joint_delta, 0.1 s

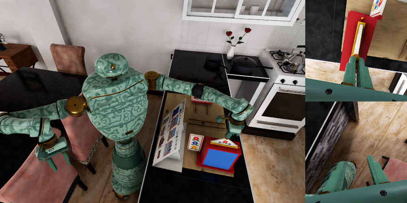R joints 55 99 -23 136 -114 112 5, 310 -382 365, 33 0 -94, 0 -100 0, 46. L joints 92 41 -63 54 129 -145 -68, 564 412 322, -1 2 -100, -70 71 2, 5. Torso joints 446. Base. Camera 820 -213 1071, -63 37 -68, 51 86 -1

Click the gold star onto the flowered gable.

R496495505499495506499500 L491499506497487509489495 B500500500
